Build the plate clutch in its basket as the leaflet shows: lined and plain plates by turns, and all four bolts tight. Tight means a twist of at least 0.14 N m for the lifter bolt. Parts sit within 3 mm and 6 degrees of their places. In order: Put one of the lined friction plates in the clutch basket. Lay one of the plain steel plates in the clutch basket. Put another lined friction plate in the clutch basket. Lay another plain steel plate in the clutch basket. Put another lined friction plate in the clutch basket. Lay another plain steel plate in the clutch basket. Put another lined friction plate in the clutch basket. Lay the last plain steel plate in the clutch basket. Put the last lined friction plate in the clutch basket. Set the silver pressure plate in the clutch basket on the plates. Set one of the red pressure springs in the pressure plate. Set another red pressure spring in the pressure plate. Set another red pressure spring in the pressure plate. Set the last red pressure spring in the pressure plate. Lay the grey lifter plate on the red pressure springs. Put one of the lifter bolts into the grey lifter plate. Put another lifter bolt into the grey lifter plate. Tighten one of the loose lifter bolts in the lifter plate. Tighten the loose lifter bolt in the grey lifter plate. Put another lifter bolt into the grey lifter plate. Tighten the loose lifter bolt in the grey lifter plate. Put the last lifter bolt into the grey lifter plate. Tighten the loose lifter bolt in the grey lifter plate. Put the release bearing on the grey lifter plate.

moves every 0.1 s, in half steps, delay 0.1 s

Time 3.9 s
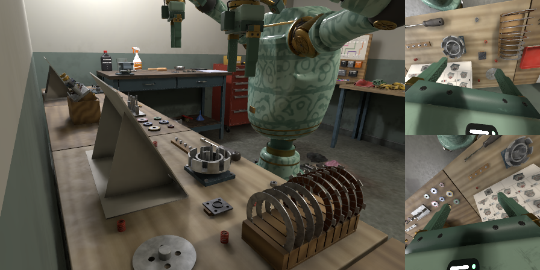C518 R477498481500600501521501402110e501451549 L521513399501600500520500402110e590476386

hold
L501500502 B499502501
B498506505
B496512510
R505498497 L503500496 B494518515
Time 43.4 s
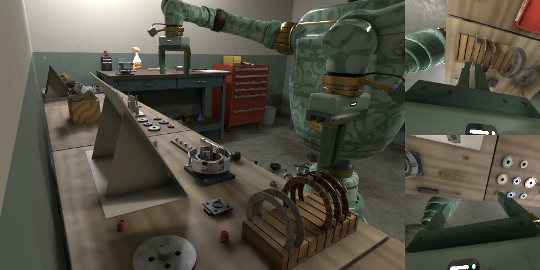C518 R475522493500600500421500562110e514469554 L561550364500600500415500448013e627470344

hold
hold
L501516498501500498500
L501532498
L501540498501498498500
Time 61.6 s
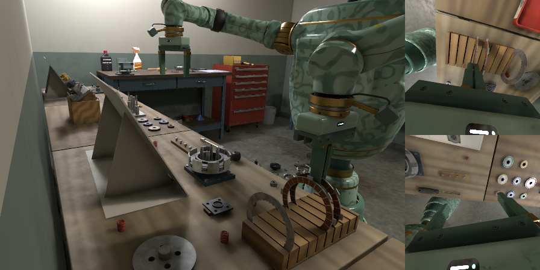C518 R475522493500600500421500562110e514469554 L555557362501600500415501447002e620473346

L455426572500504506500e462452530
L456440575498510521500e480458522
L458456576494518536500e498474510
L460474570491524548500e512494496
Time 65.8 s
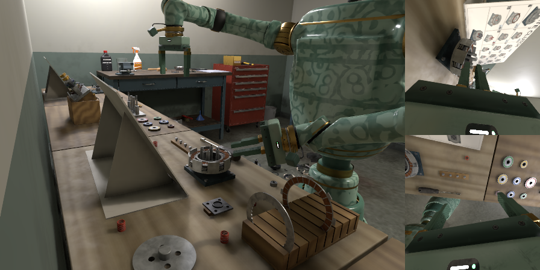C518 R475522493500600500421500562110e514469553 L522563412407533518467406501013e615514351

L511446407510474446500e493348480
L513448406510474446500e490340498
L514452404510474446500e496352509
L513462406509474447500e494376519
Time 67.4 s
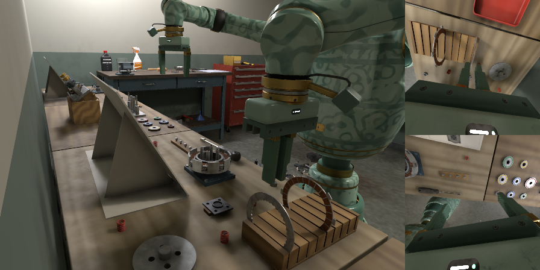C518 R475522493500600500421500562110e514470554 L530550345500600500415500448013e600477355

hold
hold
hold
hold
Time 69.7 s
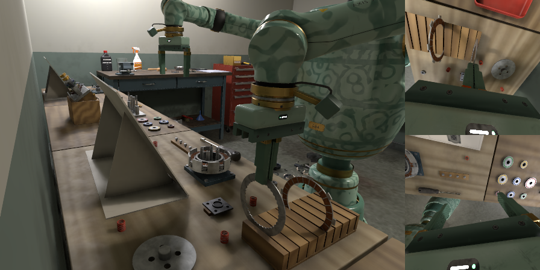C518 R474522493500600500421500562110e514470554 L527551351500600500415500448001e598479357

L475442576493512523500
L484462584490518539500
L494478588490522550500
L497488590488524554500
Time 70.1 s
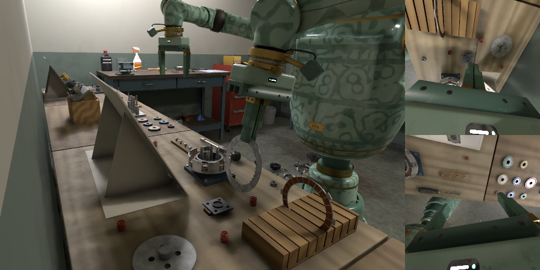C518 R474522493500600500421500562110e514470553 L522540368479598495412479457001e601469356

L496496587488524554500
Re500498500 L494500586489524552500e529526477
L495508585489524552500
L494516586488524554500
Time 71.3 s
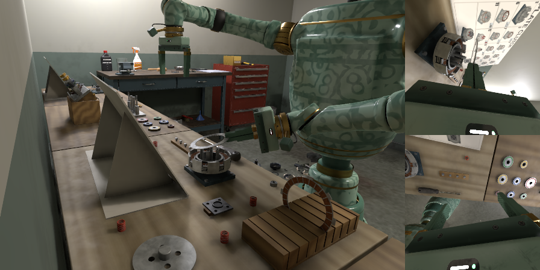C518 R474522493500600500421500562110e514469553 L517558420404525513476403502001e608515355

hold
hold
hold
hold
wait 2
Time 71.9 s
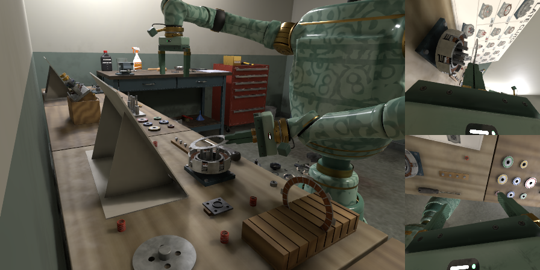C518 R474522493500600500421500562110e514469554 L517559421404523515478403503001e608518357

L501514498
L501526498500502500500
L500528500
L500522500
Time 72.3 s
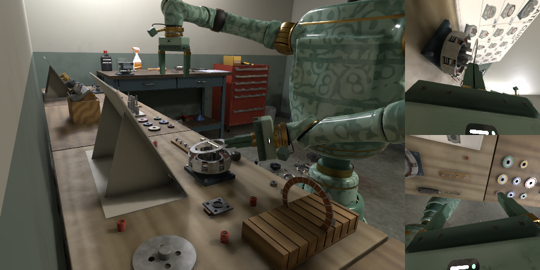C518 R474522493500600500421500562110e514469554 L517562420404523515478403503001e608520357

L500520500
L500516500
L502510501
hold
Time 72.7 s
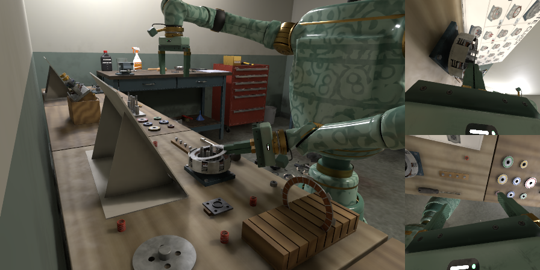C518 R474522493500600500421500562110e514469554 L517567420404523515478403503001e608522358

hold
hold
L500498500500500500512
hold
hold
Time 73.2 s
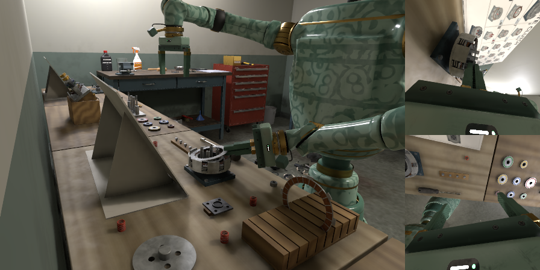C518 R474522493500600500421500562110e514469554 L517567420404523515477403503013e608523359

hold
L512496498
L528492494
L540480476503494488500e525472471
L540464450509486469500e522434457
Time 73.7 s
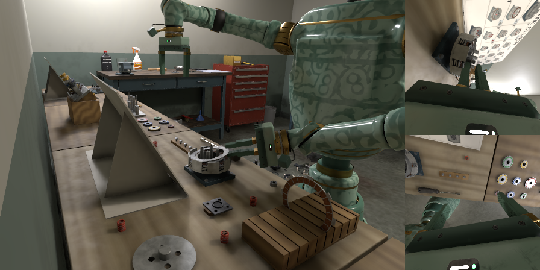C518 R474522493500600500421500562110e514469554 L520566420404523515477403503013e610522357

L536452428510478454500e520402452
L534450423511476448500e516384457
L536450424512478446500e516376468
L539452423513478447500e518370477
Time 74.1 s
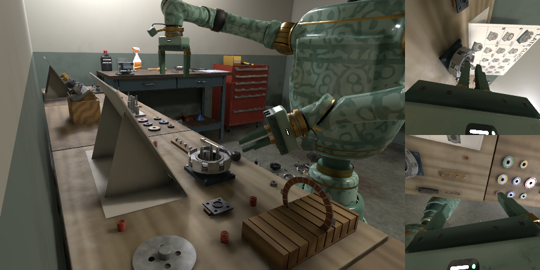C518 R475522493500600500421500562110e514469554 L527557406413548505452413493013e615505348

L542454420514476445500e522376488
L542464420512476444500e520392498
L543472418512476444500e521410502
L545482417512474446500e515426506
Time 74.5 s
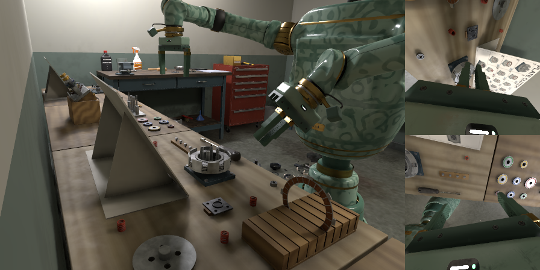C518 R475522493500600500421500562110e514469554 L535549390437577498425438478013e620481345

L548492416512476446500
L547502413512476446500
L548510412514476445500
L550516412514476445500
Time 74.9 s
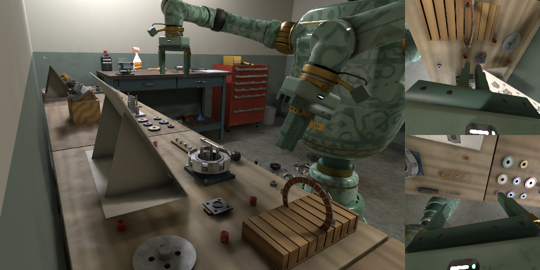C518 R475522493500600500421500562110e514469553 L544547371471596496413471460013e622470346

L539514432510482456500
L521506465505490478500
L506500490500496494500
L503500499
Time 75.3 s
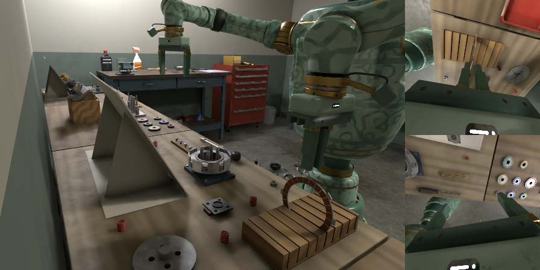C518 R474522493500600500421500562110e514469554 L551550358499600500414500449013e619470347

hold
hold
hold
hold
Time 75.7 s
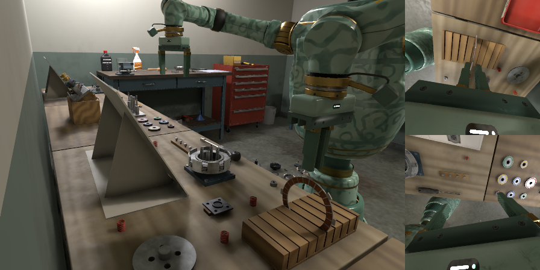C518 R474522493500600500421500562110e514469554 L551550357500600500414500448013e619470347

L502514501
L502532501
L500540500
L500536500
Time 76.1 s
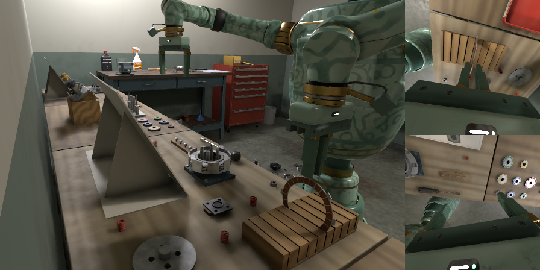C518 R475522493500600500421500562110e514469554 L551555358500600500414500448013e618472347

L502522501
L502508501
hold
hold
hold
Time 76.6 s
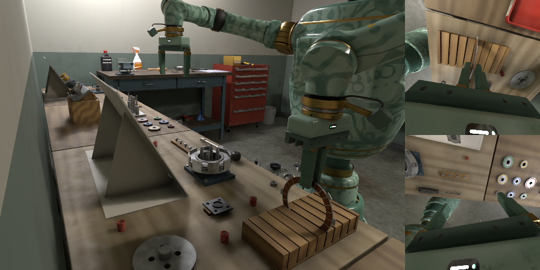C518 R475522493500600500421500562110e514469553 L551559358500600500414500448013e617474346

L500498500500500500487
hold
hold
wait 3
L486464524
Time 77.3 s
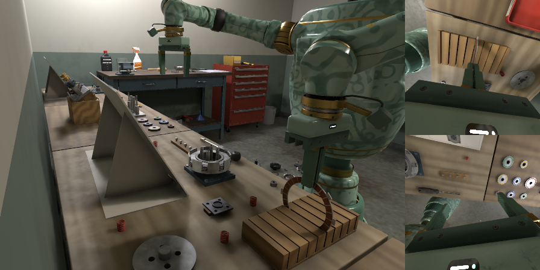C518 R475522493500600500421500562110e514469553 L551559358500600500414500448002e617474347

Re500502500 L471430549e477454519
L463414563498502504500e475446524
L462422566498504510500e482450523
L463442569496512526500
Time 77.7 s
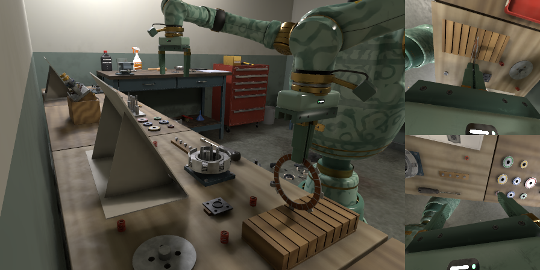C518 R474522493500600500421500562110e514470553 L546548366499600499414499449002e613467350

L466464572493520543500
L469484574491526553500
L469492569490526554500
L469500565491526553500
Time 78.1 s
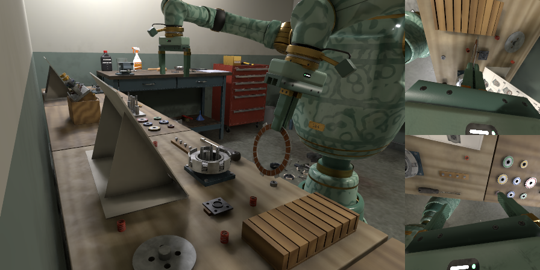C518 R475522493500600500421500562110e514469553 L539539380473596497412474460002e615463350

L469504565490526554500
L469510565490526554500
L467518564490526554500
L462528564490528554500
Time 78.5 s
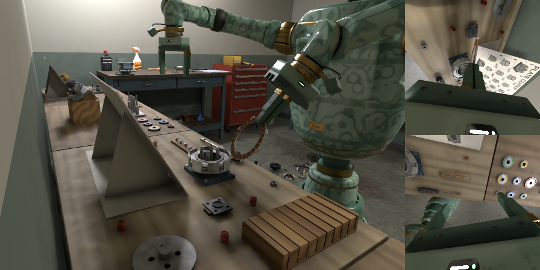C518 R475522493500600500421500562110e514469553 L533540394439579500423440478002e616471347

L460536564492528555500
L460548564492526555500
L459558563490526556500
L456564564490526556500e490640535
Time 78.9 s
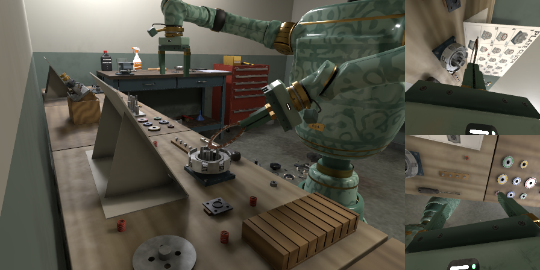C518 R474522493500600500421500562110e514469554 L525547408414551511449414494002e613495347

L460564559490524550500e493624543
L478544538493516532500e498580532
L496518514
hold
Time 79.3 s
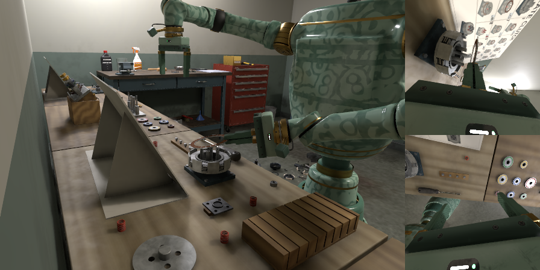C518 R474522493500600500421500562110e514469554 L517558419405521523479402505002e611519355

hold
L500502500
hold
hold
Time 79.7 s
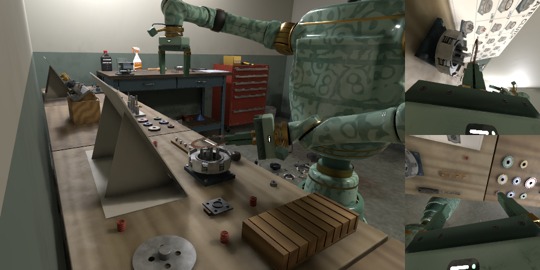C518 R474522493500600500421500562110e514469554 L517559419405520523480402505002e612519355

hold
L503514499502500501500
L501526498
L500528500502498501500
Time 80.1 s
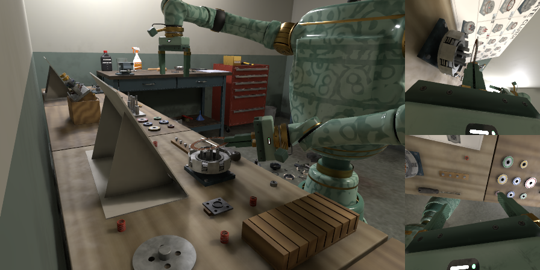C518 R474522493500600500421500562110e514469554 L517561419405520524480402504002e612520355

L500522500
L500518500
L500516500
L502510501
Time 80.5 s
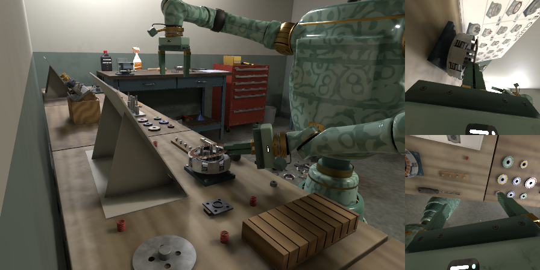C518 R475522493500600500421500562110e514469553 L517566419405520523480402503002e613524357

L502504501
hold
hold
L500500500500500500511
hold
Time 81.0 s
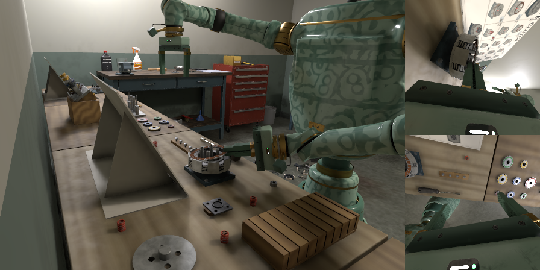C518 R474522493500600500421500562110e514469553 L517567419405520523480402503002e613525357

hold
hold
L512498496501500498500
L532494492
L543480475504494486500e526464470
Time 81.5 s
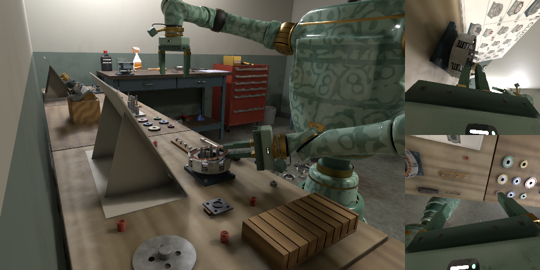C518 R474522493500600500421500562110e514469554 L518566419405520523480402503013e613525357

L545460449507484468500e520422456
L541444433508478454500e514388452
L540442430510476446500e509372458
L540442430510474444500e509364469
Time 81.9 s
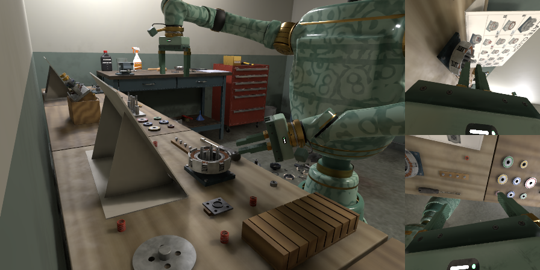C518 R475522493500600500421500562110e514469553 L526559410409538515462408497013e618511349

L543440429510474446500e512358481
L545440428510474446500e518358492
L548440427510474444500e522364505
Re500498500 L549440425510474444500e524378514
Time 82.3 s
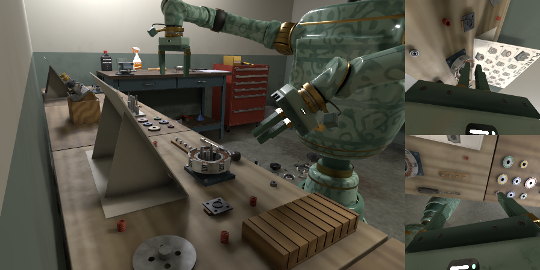C518 R475522493500600500421500562110e514469553 L534548394428569503431430483013e621483344

L551440424510474444500e525400517
L554442423510474444500
L554442423510474444500
L556442424510474444500
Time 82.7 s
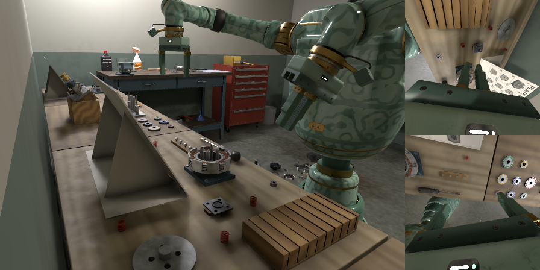C518 R475522493500600500421500562110e514469553 L544536378461592498414462465013e627463346

L556444422510474444500e488476512
L544454440508480456500e487494505
L523476471
hold
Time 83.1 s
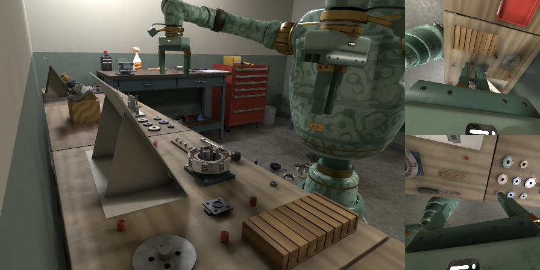C518 R475522493500600500421500562110e514469554 L554526362496600500414497449013e627457349

L501498498499500497500
hold
hold
R500480500
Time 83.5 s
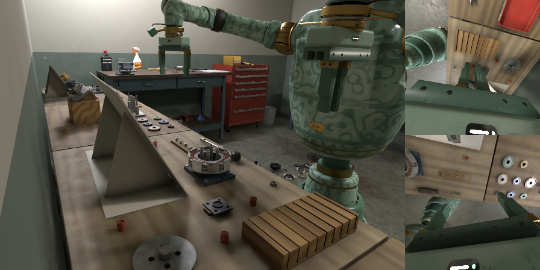C518 R475522493500600500421500562110e514469554 L555525361500600500415500448013e626457349

R502462501
R502468501
hold
hold
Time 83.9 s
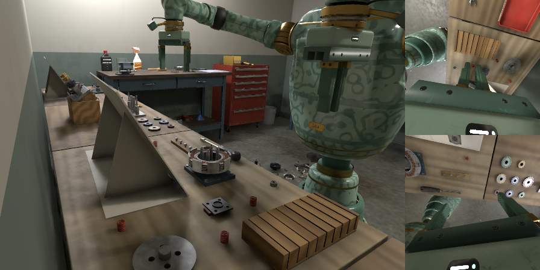C518 R475517493500600500421500562110e514467553 L555525361500600500415500448013e626457349

hold
hold
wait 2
R501500503
hold
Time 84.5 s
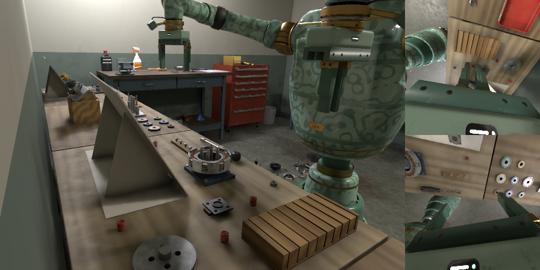C518 R475517493500600500421500562110e514467553 L555525361500600500415500448013e626457349

hold
hold
hold
B503500500
B507500500
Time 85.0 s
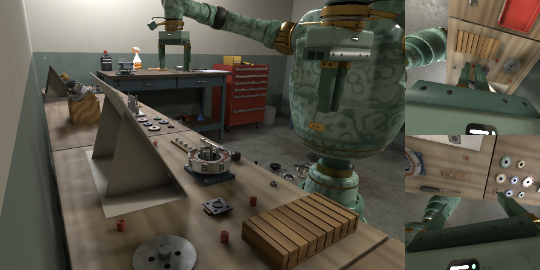C518 R475517493500600500421500562110e515467553 L555525361500600500415500448013e626457349

B511500501
B514500501
B516500501
B519500501
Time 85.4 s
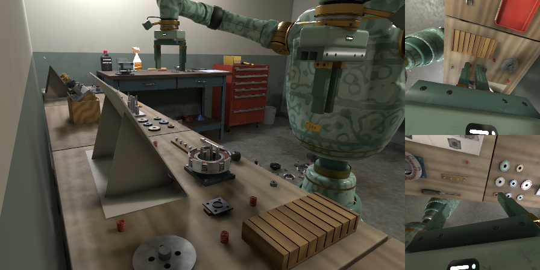C518 R470517491500600500421500562110e511467551 L551525358500600500415500448013e622457347

B522500501
B524500501
B525500501
B526500501
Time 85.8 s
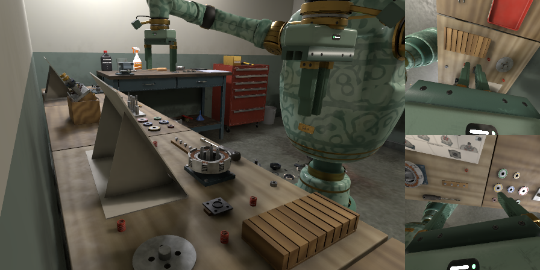C518 R462517485500600500421500561110e503467546 L543525354500600500415500448013e615457342

B526500501
B526500501
B525500501
B523500501
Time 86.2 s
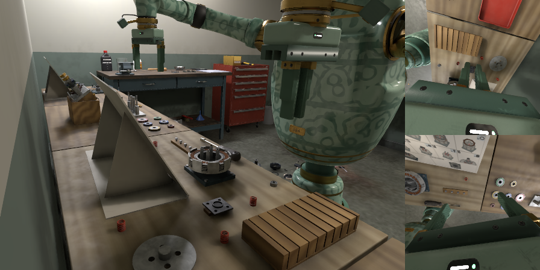C518 R453517479500600500421500561110e494467540 L535525348500600500415500447013e606457337

B521500501
R502498501 B519500501
B516500501
B513500501
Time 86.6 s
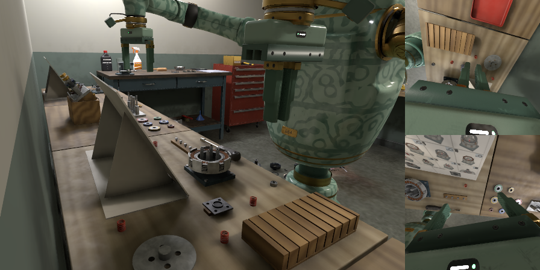C518 R446517474500600500421500561110e486467535 L528525343500600500415500447013e599457332

B510500501
B507500500
hold
hold
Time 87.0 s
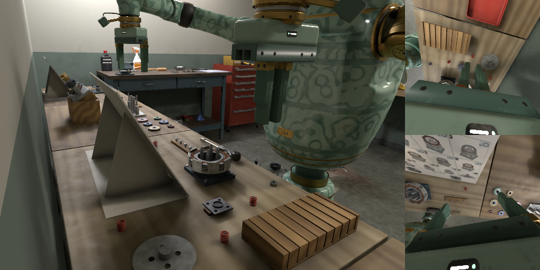C518 R442517472500600500421500561110e482467533 L524525341500600500415500447013e596457330

hold
hold
hold
R500500500 L500500500
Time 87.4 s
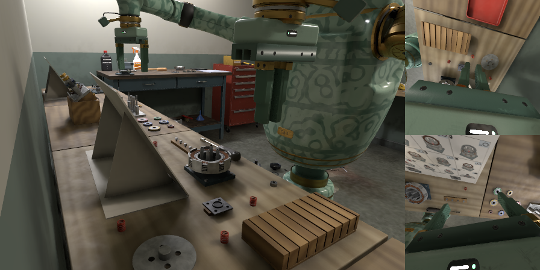C518 R442517472500600500421500561110e482467533 L525525341500600500415500447013e595457329

R500510500e496516500 L500510500e499524491
R500526500e493536501 L500526500e499554482
R500544500501500498500e490554502 L501544498501500498500e499574478
R498550499e488558502 L498552499e498576480
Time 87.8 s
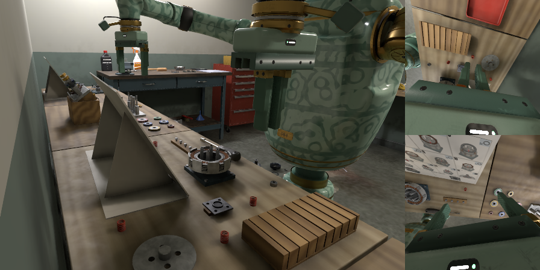C518 R442521472500600500421500561110e481471533 L525529341500600500415500447013e595462328

R498544499e490554502 L498546499e498566484
R502544501e489556504 L502544501e498566484
R502542501e489558504 L502542501e498564484
R502542501e489556504 L502544501e498562484
